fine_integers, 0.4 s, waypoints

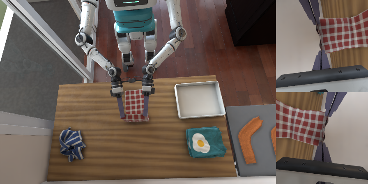R 802 -86 1020, 93 11 -34, 34 5 94, 3. L 802 50 1021, 93 -12 -35, -34 4 -94, 3. Base. Camera 943 62 1899, -30 -6 -95, 4 100 -7
80233,-8581,102012,13843,15707,10928,274,80183,5023,102123,-13905,15710,-10987,291,0,0,0

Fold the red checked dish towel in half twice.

78440,-8531,100503,13846,15711,10924,382,78344,5029,100597,-13909,15715,-10981,387,1,0,0
